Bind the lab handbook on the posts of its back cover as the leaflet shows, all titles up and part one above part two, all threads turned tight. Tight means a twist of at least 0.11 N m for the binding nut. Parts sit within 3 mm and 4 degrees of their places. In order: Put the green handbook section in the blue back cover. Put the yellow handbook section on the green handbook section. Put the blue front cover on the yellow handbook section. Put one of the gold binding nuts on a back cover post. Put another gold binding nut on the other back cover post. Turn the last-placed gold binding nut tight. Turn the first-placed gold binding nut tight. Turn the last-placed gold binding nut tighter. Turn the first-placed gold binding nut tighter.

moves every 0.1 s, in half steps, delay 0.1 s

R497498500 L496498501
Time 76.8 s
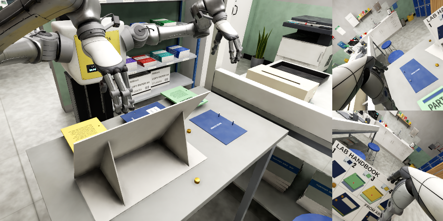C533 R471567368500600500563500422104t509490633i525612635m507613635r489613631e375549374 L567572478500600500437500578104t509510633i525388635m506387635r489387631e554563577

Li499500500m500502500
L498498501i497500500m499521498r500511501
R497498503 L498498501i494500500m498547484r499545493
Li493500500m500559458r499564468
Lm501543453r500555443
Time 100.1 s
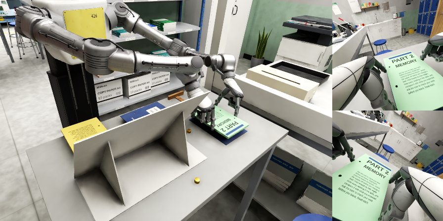C533 R546629430507600503558498418069t509491632i516606636m507547581r489543572e446558421 L576629454471592474433500574071t509510632i517394635m506453581r489457571e520591557

R499500508i503499500 L485498495499502498500
R502500509 L486500493i504508502
R501500507i503500500 L486502493
hold
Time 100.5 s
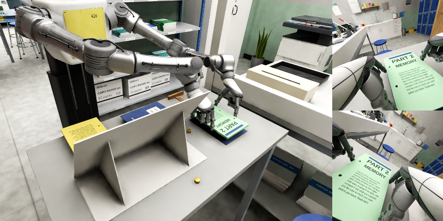C533 R546630430507600503558498418069t509491632i516606636m507547581r489543572e446559421 L576630455472592474433500574071t509510632i517394636m506453581r489457571e520591558

R501496504 L487500490
R504496505i503499501 L489498491
hold
R505496509i503498501 L492496494
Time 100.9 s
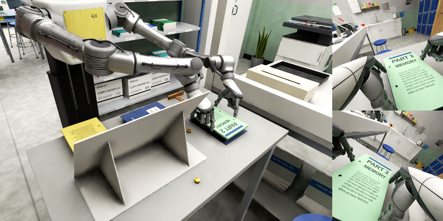C533 R546630430507600503558498418069t509491632i516606636m507547581r489543572e446559421 L576630454472592474433500574071t509510632i517394636m506453581r489457571e520591557

R503494510 L490496495
R502494512 L488496495
Ri504499500 L485496495
R498494507
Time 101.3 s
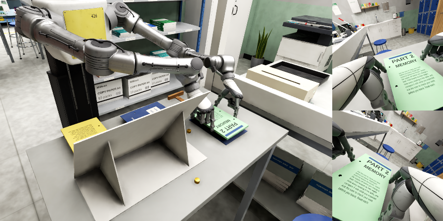C533 R546631430507600503558498418069t509491632i516605636m507547581r489543572e446559422 L576630455472592474433500574071t509510632i517394636m506453581r489457571e520592558

Ri504500500 L485496492
R500496503 L485496489i504508502
Ri503499501
R504496507i503498501 L489498491
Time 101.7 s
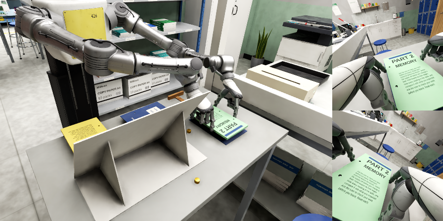C533 R546631430507600503558498418069t509491633i517606636m507547581r489543572e446559421 L576630454472592474433500574071t509510632i517394636m506453581r489457571e520592558

Ri503497501
R504496507 L489498493
R504498507 L489498493
R504500507 L488502492
